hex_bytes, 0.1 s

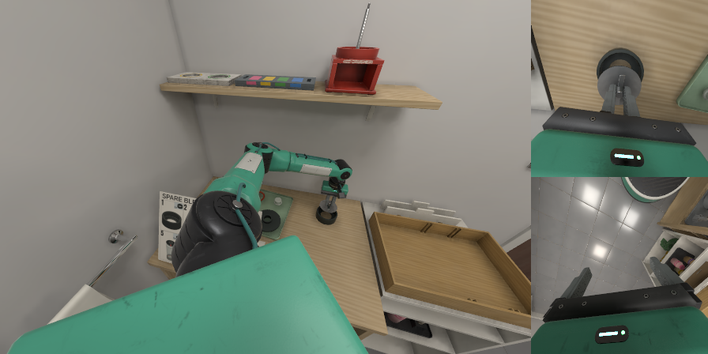R 496 530 -289, 0 100 0, -37 0 93, 110. L 318 660 606, -1 100 0, -96 -1 29, 14. Base. Head 68 39. Camera 748, 0 63 78, 100 0 0

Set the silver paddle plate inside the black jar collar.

8008008008008008000008037FE80B800800800FEC800800800800800
